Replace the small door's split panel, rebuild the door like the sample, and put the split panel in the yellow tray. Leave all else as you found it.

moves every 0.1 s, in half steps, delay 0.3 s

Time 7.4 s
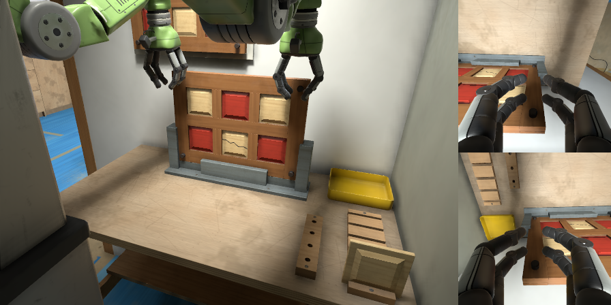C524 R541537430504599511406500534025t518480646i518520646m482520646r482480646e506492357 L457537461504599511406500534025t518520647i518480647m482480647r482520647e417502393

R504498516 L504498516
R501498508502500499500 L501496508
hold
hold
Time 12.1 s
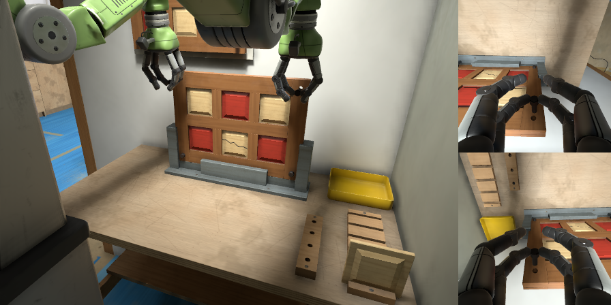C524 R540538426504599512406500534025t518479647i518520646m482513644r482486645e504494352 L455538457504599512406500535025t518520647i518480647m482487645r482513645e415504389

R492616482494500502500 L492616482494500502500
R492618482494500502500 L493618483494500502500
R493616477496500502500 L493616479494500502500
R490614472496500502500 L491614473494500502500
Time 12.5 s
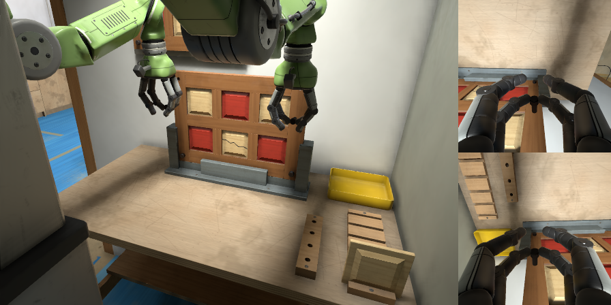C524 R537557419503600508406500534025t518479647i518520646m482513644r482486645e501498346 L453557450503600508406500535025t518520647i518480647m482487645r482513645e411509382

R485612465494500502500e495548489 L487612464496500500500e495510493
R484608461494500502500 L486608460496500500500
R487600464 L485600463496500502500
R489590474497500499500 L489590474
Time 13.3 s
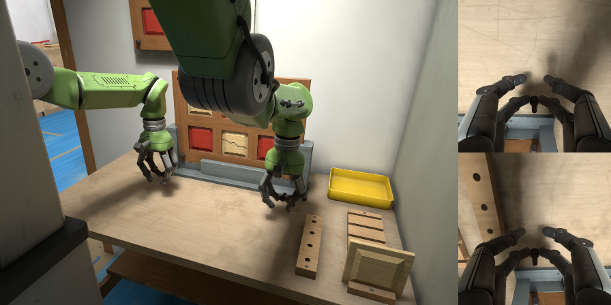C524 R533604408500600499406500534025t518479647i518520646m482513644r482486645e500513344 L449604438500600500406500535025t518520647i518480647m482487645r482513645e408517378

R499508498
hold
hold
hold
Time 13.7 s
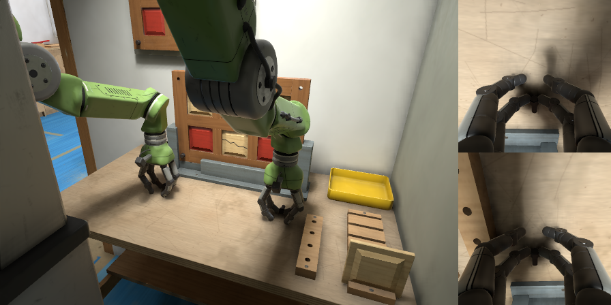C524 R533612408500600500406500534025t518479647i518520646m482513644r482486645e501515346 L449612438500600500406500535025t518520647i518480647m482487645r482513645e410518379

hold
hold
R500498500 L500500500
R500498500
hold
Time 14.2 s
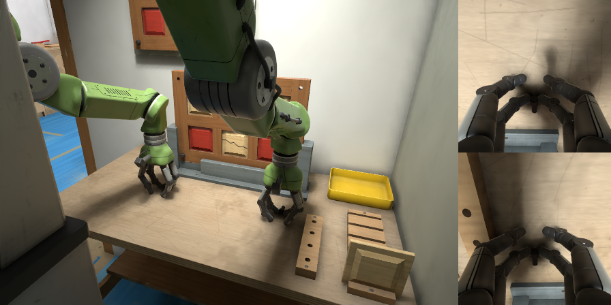C524 R533612407500600500406500534025t518479647i518520646m482513644r482486645e501515346 L449612438500600500406500535025t518520647i518480647m482487645r482513645e410518379

hold
R499500498m500492497r500508497 L499502498m500508497r500492497
R500502500m500499500r500501500 Lm500501500r500499500
Rt500499500i500501500m500501500r500499500 Lt500501500i500499500m500499500r500501500
Rt500498500i500502500m500501500r500499500 Lt500502500i500497500m500499500r500501500
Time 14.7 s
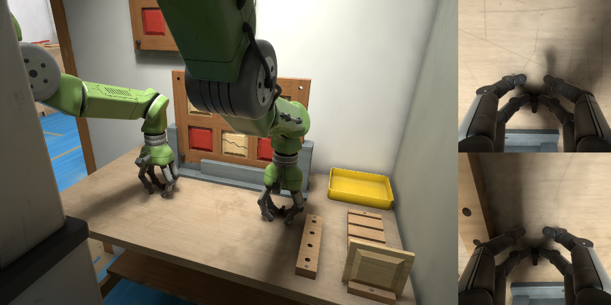C524 R533612407500600500406500534025t518479647i518520646m482513644r482486645e501515346 L449612438500600500406500535025t518520647i518480647m482486645r482513645e410518380

Rt500497500i500503500m500502500r500498500 Lt500503500i500496500m500498499r500502499
Rt500496500i500504500m500503500r500498500 Lt500504500i500495501m500498500r500502500
Rt500492500i500509500m500510500r500490500 Lt500510500i500490501m500488501r500512501
R499496498t500492500i500510501m500510501r500490501 L497498499t500510500i500489500r500512501
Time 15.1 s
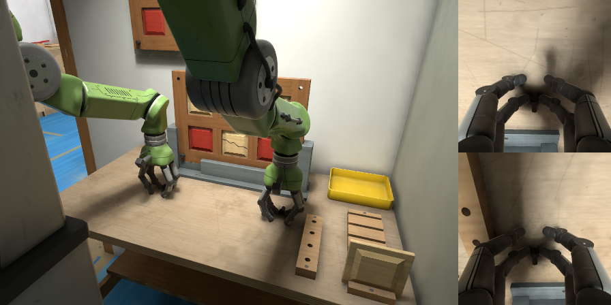C524 R533612408500600500406500534027t518478646i518521646m482515645r482484645e501515347 L449612438500600500406500535027t518522646i518479646m482484645r482515645e410518380

R499480498t500496500i500509500m500509501r500491501 L497482499t500505500i500489500m500490501r500510501
R499464498500502500500t500501500i500502500m500505501 L500462500t500499500i500493500
R498452496500508500500i500498500m500503501 L507440501500506500500i500501500
R498446496500518500500 L513424501500514500500i500504500
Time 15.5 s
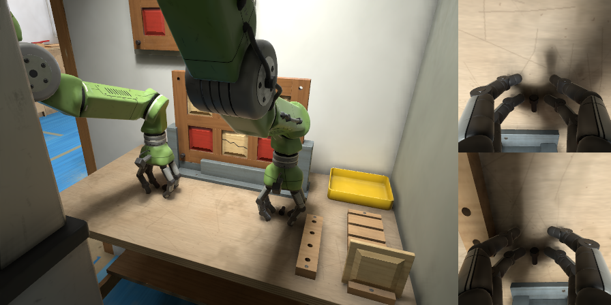C524 R533612407500600500406500534043t518470646i518529646m482524645r482476646e501515347 L449612438500600500406500535045t518531647i518470647m482475646r482525646e410518380

R501456497500530500500 L528410506500530500500r500501500
R501468497500542500500i500499500 L541404509498544501500
R503476497500548500500 L548400510498550501500
R503478497500550500500 L548400510500550500500
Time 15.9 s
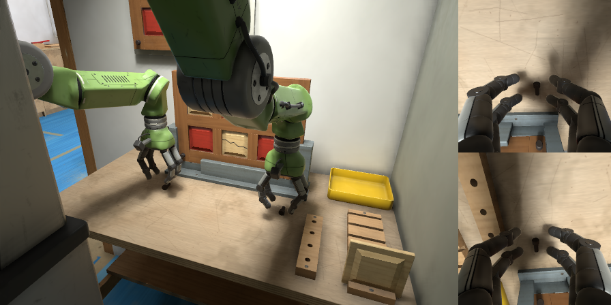C524 R533601407500600500410500543041t518472646i518529646m482528647r482473646e499513343 L451598439500600500409500542044t518529647i518469647m482472647r482528646e408517377

R500478496500550500500 L548398510500552500500
R500476496500550500500e498498496 L547398509498552501500e535476531
R502476495500550500500e499496498 L547398509498552501500
R502478495500550500500e498494496 L548398510500552500500e522472521
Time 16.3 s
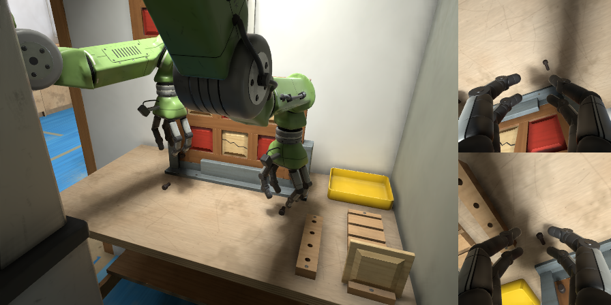C524 R534596407500600500431500572041t518472646i518529646m482528647r482473646e498513341 L461576441500600500431500572043t518529647i518470646m482471647r482529646e412513380

R502478495500550500500e500498500 L548400510500550500500e542456534
R500480494500550500500e498498496 L550402510498550501500e526472522
R501476497500550500500 L553402513498552501500
R500478496500550500500 L556408516498552501500
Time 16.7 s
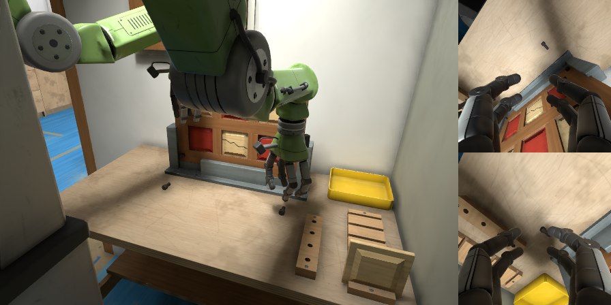C524 R534591406500600500463500593041t518472646i518529646m482528647r482473646e498512340 L472554443501600501463499593043t518529647i518470646m482471647r482529646e419506386

R502476495500550500500 L564414519498550501500
R502476495500550500500 L568424524500548500500
R501476497500550500500 L570436527502546499500
R500478496500550500500 L564450530502540499500
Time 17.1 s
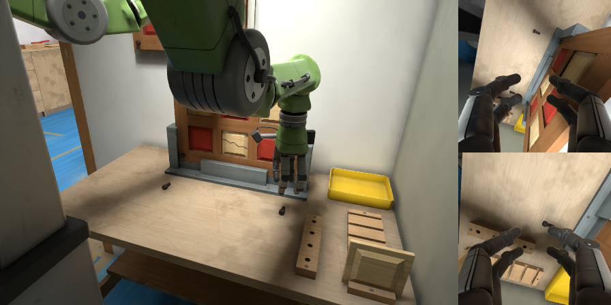C524 R535587405500600500500500600041t518472646i518529646m482528647r482473646e497512339 L484534447500600500500500600043t518529647i518470646m482471647r482529646e429496395

R500478496500550500500e500502500 L553474534500526500500e545444535
R500478496500548500500e499500498 L540496538499512498500
R500480496500540500500e500498500 L526510537501504497500
R498486496500530500500e500498500 L517512530
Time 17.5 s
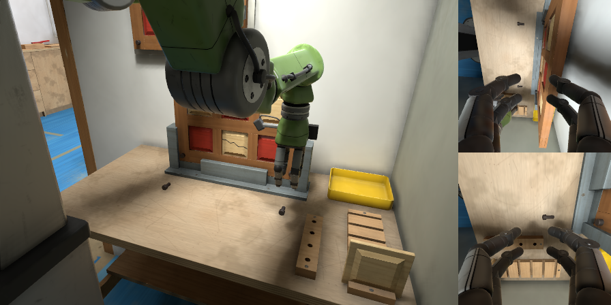C524 R536582404500600500537500593041t518472646i518529646m482528647r482473646e497511338 L499521453499600500532501595043t518529647i518470646m482471647r482529646e442482403

R497490499500516500500 L507508517
R497496497500506500500
L497500499
hold
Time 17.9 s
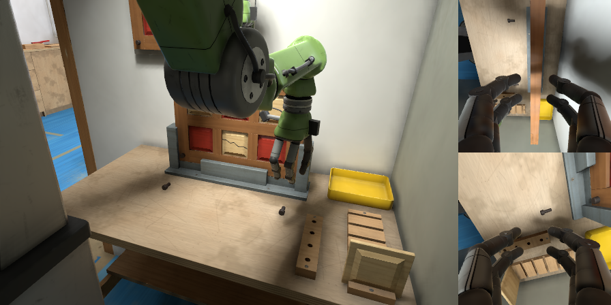C524 R536578404500600500561500579041t518472646i518529646m482528647r482473646e497511337 L505523460499600499535501594043t518529647i518470646m482471647r482529646e449476410

hold
hold
hold
L495500498
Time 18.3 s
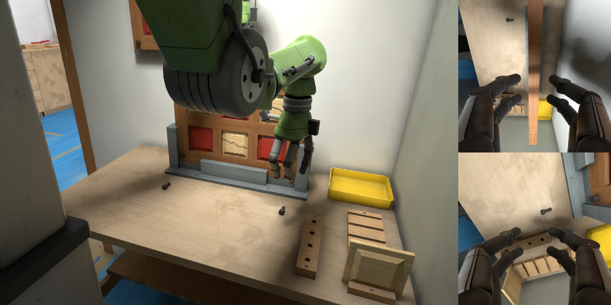C524 R536578404500600500562500579041t518472646i518529646m482528647r482473646e496511337 L505523460500600500535500594043t518529647i518470646m482471647r482529646e449476410

hold
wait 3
L497510499t500495500i500505500m500505500r500496500
L497524499
L497538499t500495500i500505500m500505500r500496500
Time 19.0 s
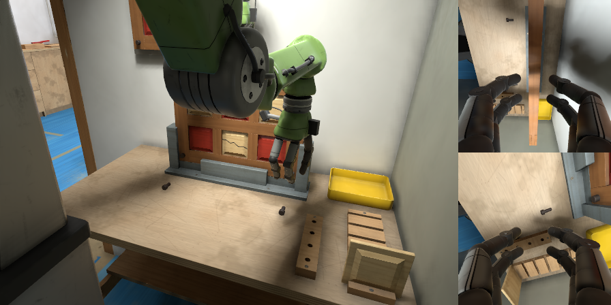C524 R536578404500600500562500579041t518472646i518529646m482528647r482473646e496511337 L505524460500600500535500594043t518529647i518470646m482471647r482529646e449476410

L497546499t500495500i500505500m500505500r500496500
L497540497t500495500i500505500m500505500r500496500
L497526497t500495500i500505500m500505500r500496500
L497514497t500495500i500505500m500505500r500496500
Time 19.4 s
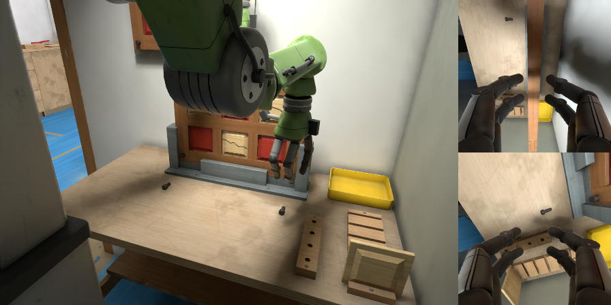C524 R536578404500600500562500579041t518472646i518529646m482528647r482473646e497511337 L505529460500600500535500594034t518524647i518475646m482476647r482525646e448479410

Lt500495500i500505500m500505500r500496500
Lt500495500i500505500m500505500r500496500
Lt500501500i500499500m500500499r500496500
Li500499499m500499499r500496500
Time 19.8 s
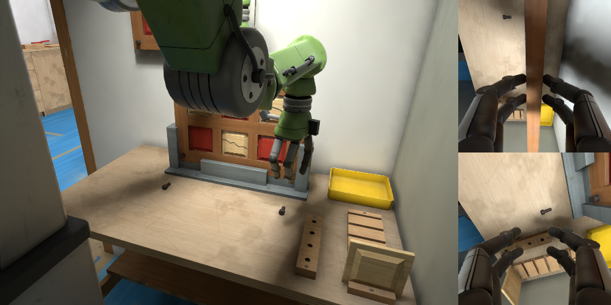C524 R536578404500600500562500579041t518472646i518529646m482528647r482473646e496511337 L505535460500600500535500594022t518518647i518481646m482481647r482521646e448482409

Lt500487495i500517493m500517493r500486494
Lt500476489i500532484m500533484r500471485
Lt500469483i500542475m500543474r500461475
Lm500541475
hold
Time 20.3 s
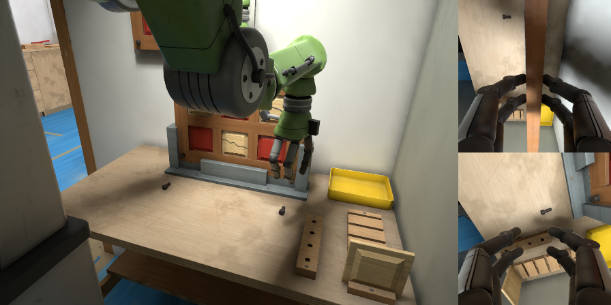C524 R536578404500600500562500579041t518472646i518529646m482528647r482473646e497511337 L505535460500600500535500594018t518516646i518482646m482482646r482516646e448482409

L497494499
hold
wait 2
Rt500501500i500498500m500498500r500502500 L497480497
Rt500506499i500492498m500491498r500508498 L497462497
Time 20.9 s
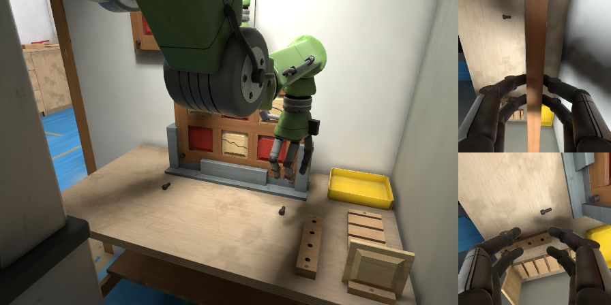C524 R536578404500600500562500579041t518472646i518529646m482528647r482473646e496511337 L505535460500600500535500594015t518515646i518484646m482485646r482516646e448482409

Rt500501500i500498500m500498500r500502500 L497448499
Rt500506499i500492498m500492498r500508498 L497444499
Rt500499501i500502501m500503501r500497501 L493444499
L483452496
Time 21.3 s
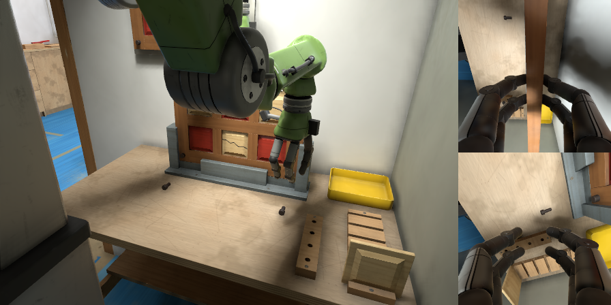C524 R536578404500600500562500579033t518475646i518524646m482523646r482477645e496511337 L505530460500600500535500594015t518515646i518484646m482484646r482516646e448480409

Rm500505501 L458466494
L429480491
L401488487
Re501502502 L386496482e424502464
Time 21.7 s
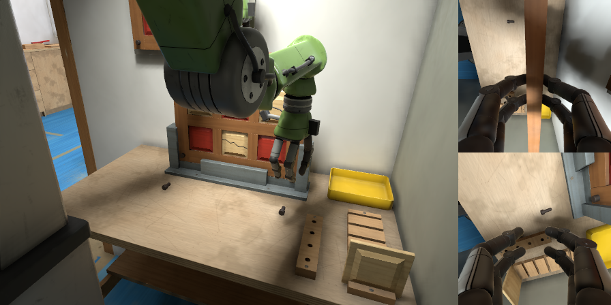C524 R536578404500600500562500579034t518475647i518525646m482524646r482476646e496511337 L503520460500600500535500594015t518515646i518484646m482485646r482516646e448475409

L390512476
L404534468
L422564454
L440588445
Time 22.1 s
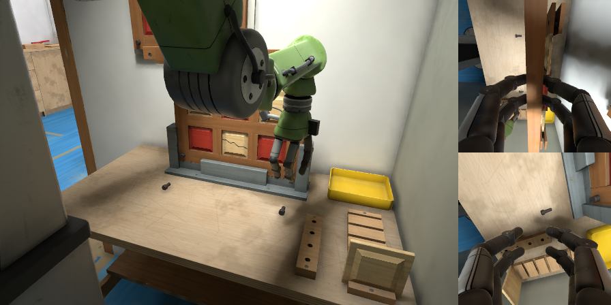C524 R536578404500600500562500579035t518475647i518526646m482526647r482475646e496511337 L482518457501600500535499594015t518515646i518484646m482485646r482516646e434477403

L447602440499502503500
R498496501 L450604438
R490484508500496500500 L451604440
R479470517500494500500 L455606443498500501500
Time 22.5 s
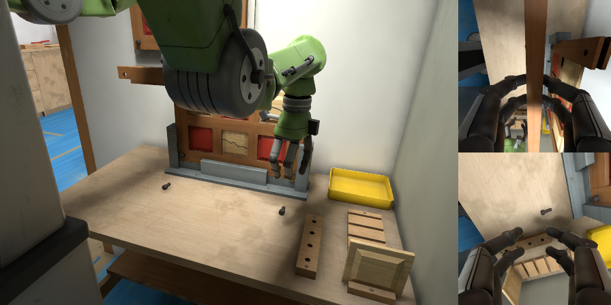C524 R536578404500600500562500579035t518475647i518526646m482526647r482475646e497511338 L465536446500600500535500594015t518515646i518484646m482485646r482516646e418491387

R465448530500492500500 L462610451
R453430543500488500500 L472614458
R446416553500484500500 L481618465
R442410559500484500500 L488622470
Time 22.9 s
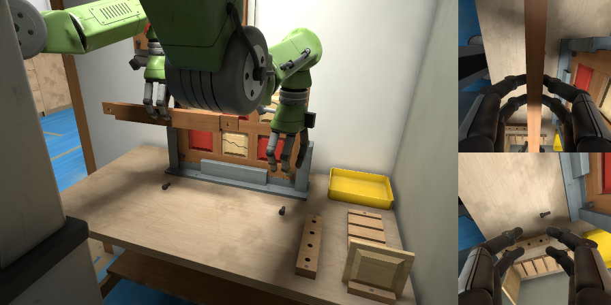C524 R533574407500600500559500580035t518475647i518526646m482526646r482475646e497511338 L457557435499600499536501593015t518515646i518484646m482485646r482516646e410501377

R440408560500484500500 L491614478
R440406558501482502500 L492604482
R438404558501482502500 L495592489
R440410558498484501500 L498578494
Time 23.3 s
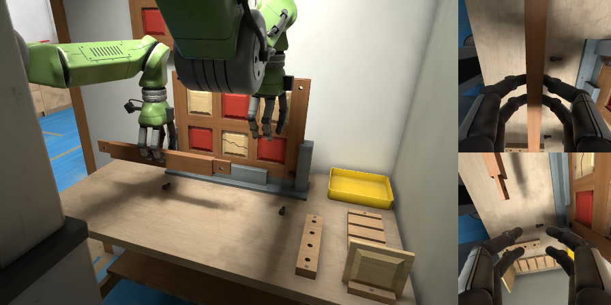C524 R520553420501600500549500587035t518475647i518526646m482526646r482475646e498505347 L453586427499600499536502593015t518515646i518484646m482485646r482516646e404510371

R449424560498486501500 L501556497
R462444566501490502500 L502538499
R478470572501494502500 L500524500
R490492576e502472568 L500516500e501504502
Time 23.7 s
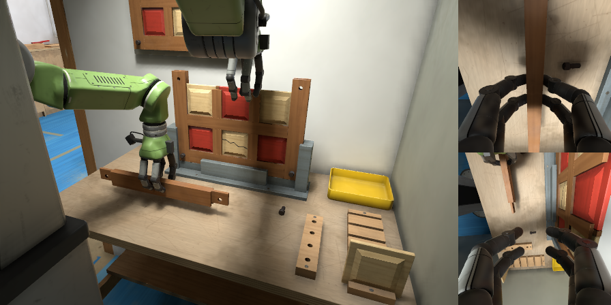C524 R507534433501600499537500593035t518475647i518526646m482526646r482475646e498495361 L452604426499600499535502594015t518515646i518484646m482485646r482516646e406514372

R498504579502498499500 L500506500
R504510578
R505510563503500501500 Lr500462477
R502508542
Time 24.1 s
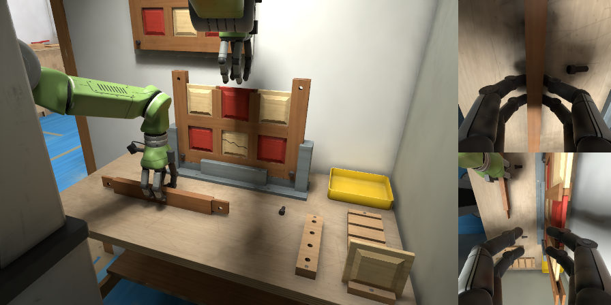C524 R504531448500600499535501594035t518475647i518526646m482526646r482475646e498490373 L453608426500600499536501593015t518515646i518484646m482485646r482516646e406514373

R501504519
hold
hold
hold
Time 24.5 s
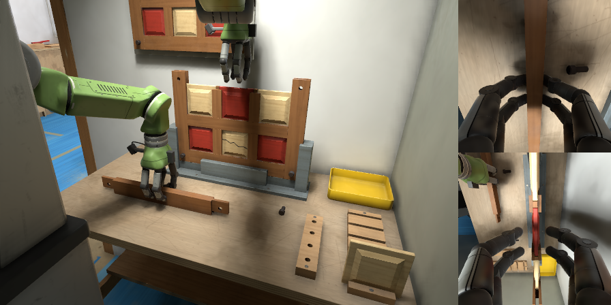C524 R504533461500600499534501594035t518475647i518526646m482526646r482475646e498487385 L453608426500600499536501593015t518515646i518484646m482485646r482516646e406515373

R502500499
hold
L502500499
L502500499
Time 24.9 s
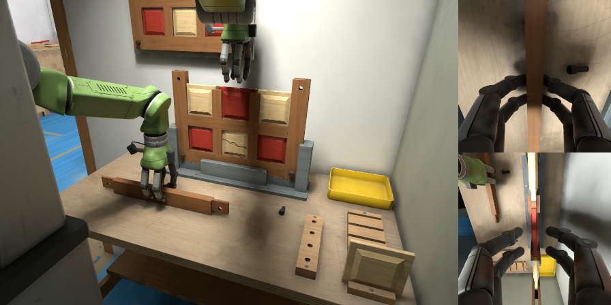C524 R504533460500600500534500594035t518475647i518526646m482526646r482475646e498487385 L452608426500600499536501593015t518515646i518484646m482485646r482516646e406515373

L502500499
hold
hold
hold
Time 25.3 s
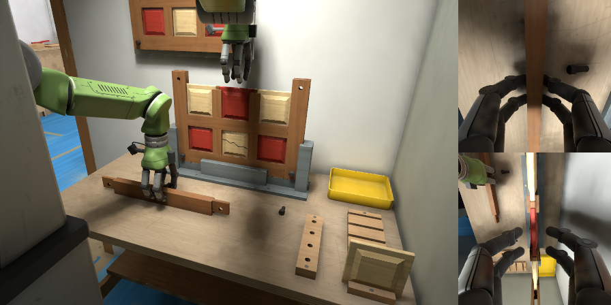C524 R505533461500600500534500594035t518475647i518526646m482526646r482475646e498487386 L453608426499600499535501593015t518515646i518484646m482485646r482516646e407515373

R498514496t500506499i500495500m500495500r500504500 Lt500484493i500522490m500522490r500479491
R498532496 Lt500501500i500501500m500501500r500499500
R498550496t500506500i500495500m500495500r500504500 L499496498i500499500m500499500r500501500
R501558497t500504500i500495500m500495500r500504500 L499498498t500501500i500499500m500499500r500501500
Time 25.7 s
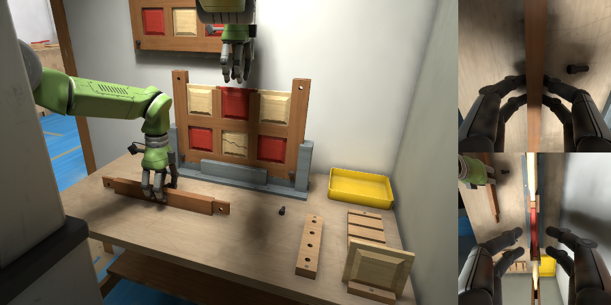C524 R505534461500600500534500594033t518476647i518525646m482525646r482475646e498488385 L453608426499600499535501593016t519515646i518484646m482484646r482516646e407515373

R499550498t500504500i500495500m500495500r500504500 Lt500501500i500499500m500499500r500501500
R499534498t500505500i500495500m500495500r500504500 Lt500502500i500498500m500499500r500502500
R498516496t500504500i500495500m500495500r500504500 Lt500509500i500492500m500492500r500509500
R500504496t500504500i500495500m500495500r500504500 Lt500510500i500490500m500489500r500511500
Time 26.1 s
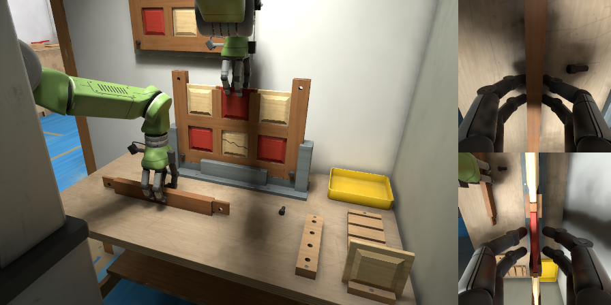C524 R505545460500600499534501594021t518482646i518519646m482520647r482480646e498492385 L453608426500600499536501593020t519518647i518481646m482482646r482518646e407515373

Rt500499500i500499500m500495500r500504500 Lt500508500i500492500m500491500r500508500
Ri500501500m500501500r500504500
R499500498t500501499i500499499m500499499r500501500
Rt500513495i500483493m500483492r500515493
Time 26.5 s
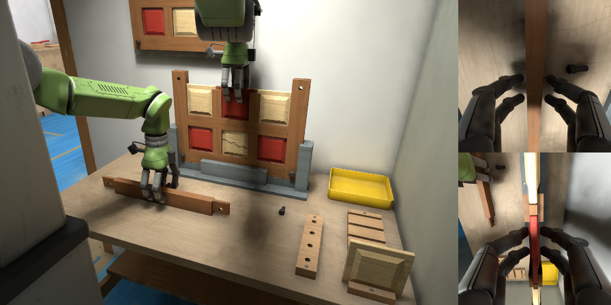C524 R504548460500600500534500594013t518486647i518515647m482515647r482484646e498494384 L453608426500600499536501593037t519527647i518474646m482474647r482527646e407515373

Rt500523489i500468483m500467483r500530484
Rt500529483i500459473m500459473r500539474
Ri500461474m500461474
Ri500461475m500461475r500538475 L499498498
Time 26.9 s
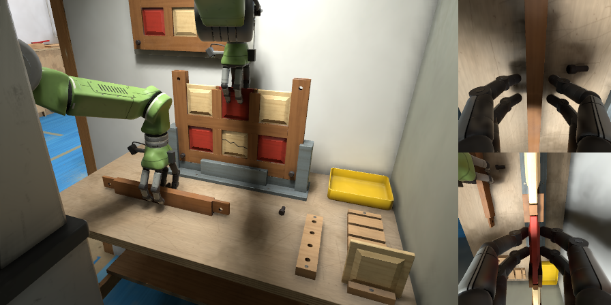C524 R504548460500600500534500594011t518487646i518514646m482513646r482486646e498494384 L453608426500600499536501593042t519529647i518471646m482471647r482529646e407515373

Rt500528484
R500496496 L499498498
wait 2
R499498498
hold
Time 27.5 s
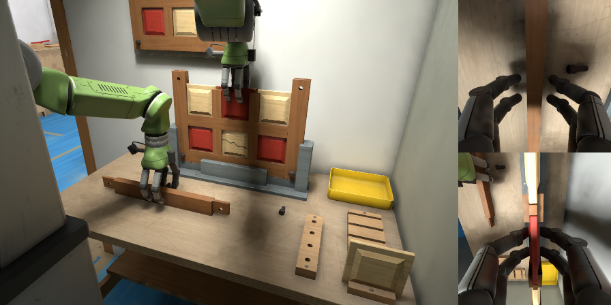C524 R504548460500600500534500594009t518488646i518513646m482512646r482487645e498494384 L453608426500600499536501593042t519529647i518471646m482471647r482529646e407515373

R499488498 L499490498
R499472498 L499476498
R498448496 L499458498
R498422496 L499440498
R499406498 L498440496
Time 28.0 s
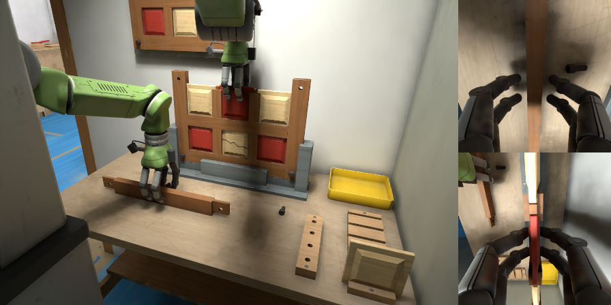C524 R505546460500600500534500594009t518488646i518513646m482512646r482487645e498493384 L453606426500600499535501593042t519529647i518471646m482471647r482529646e406514373

R499402498 L501454497
R501412491 L502472499
R500430480 L500488500500500500500
R499454455
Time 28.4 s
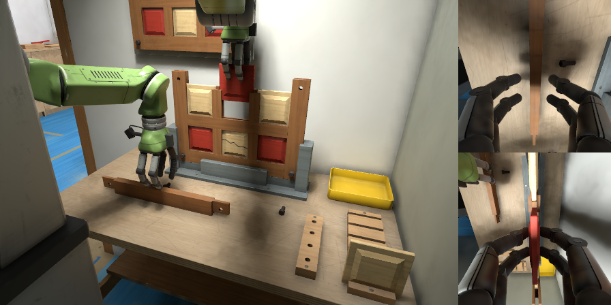C524 R504530460500600500534500594009t518488646i518513646m482512646r482487645e498488385 L453595426500600499535501593042t519529647i518471646m482471647r482529646e404513370

R497478421
R505498403 L504490498
R519510401 L513476501
R543522415e507504423 L527454508501500502500e508500508
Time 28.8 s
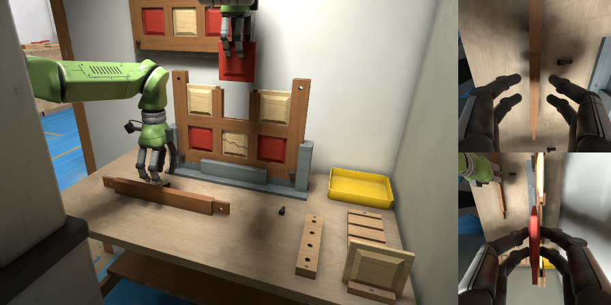C524 R504517454500600500534500594009t518488646i518513646m482512646r482487645e498480382 L453593426500600499535501594042t519529647i518471646m482471647r482529646e404512370

R570538434 L541432515502500504500
R593548448 L550414522502500504500
R603552455 L558402526502500504500
R603552457 L560396525502500504500
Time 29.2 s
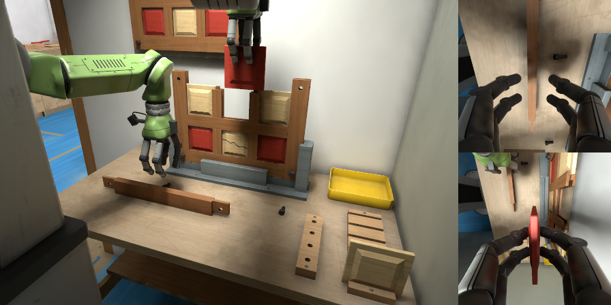C524 R511519434500600501534499594009t518488646i518513646m482512646r482487645e499482364 L457586427499600500535500594042t519529647i518471646m482471647r482529646e405512371

R603552455 L559394523500498504500
R602548453 L559394521500500506500
R602548453 L559394521502500506500
R598550450 L559398523
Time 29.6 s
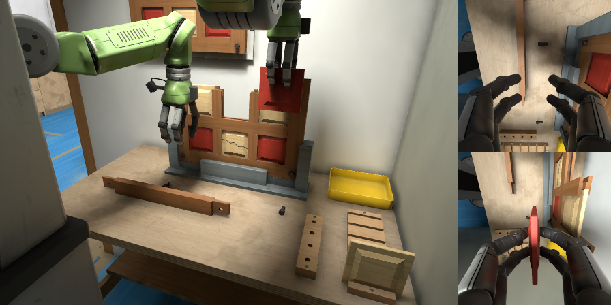C524 R533531425499600500534500594009t518488646i518513646m482512646r482487645e503488357 L469564433497600501535500594042t519529647i518471646m482471647r482529646e413508378

R592552446 L560404529501500502500
R582554438 L559420538502500504500
R571556427 L557444548
R563556417 L554464558
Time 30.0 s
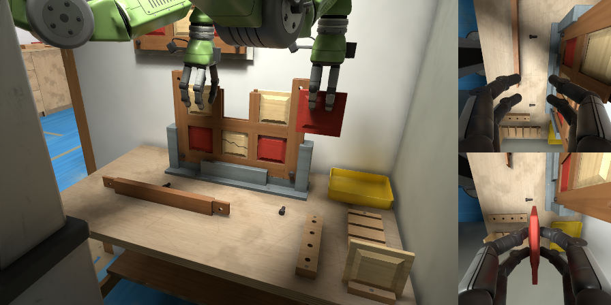C524 R555542415499600500534500594009t518488646i518513646m482512646r482487645e509494355 L482542438494600502535500594042t519529647i518471646m482471647r482529646e426497388

R556556410e502508469 L556478566
R549560415 L553492565
R541562427i500461474r500537476 L543510556
R529570449 L527536539e528482532
